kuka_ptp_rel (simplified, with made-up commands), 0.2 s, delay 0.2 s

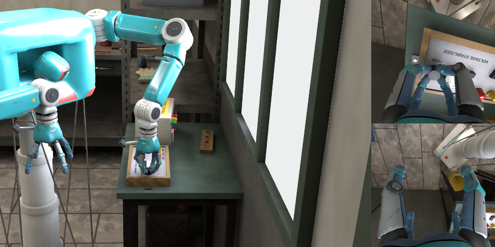R joints 59 45 -68 126 71 -93 -1, 321 -152 178, 0 0 -100, 0 100 0, 126, tips 0 -73 123, 72 0 123, 0 72 123, -72 0 123. L joints 86 40 -123 105 -104 41 -79, 377 199 51, 1 0 -100, -97 -23 -1, 19, tips 0 16 121, 14 0 121, 0 -16 121, -19 0 123. Torso joints 616. Base. Camera 1472 -914 815, -60 72 -35, 76 65 3

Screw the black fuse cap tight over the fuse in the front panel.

R: PTP_REL {A1 -0.11, A2 -0.11, A3 -0.15, A4 -0.10, A5 -0.22, A6 0.07, A7 0.00}
L: PTP_REL {A1 -0.02, A2 0.26, A3 -0.33, A4 0.39, A5 -0.82, A6 -0.51, A7 -24.08}
L: GRIP(3.9)
L: SET_thumb({thumb_x 0.0, thumb_y -1.0, thumb_z -1.0})
L: SET_index({index_x -1.0, index_y 0.0, index_z -1.0})
L: SET_middle({middle_x 0.0, middle_y 2.0, middle_z -1.0})
L: SET_ring({ring_x 0.9, ring_y 0.0, ring_z -2.0})
SET_torso({t1 1.5})
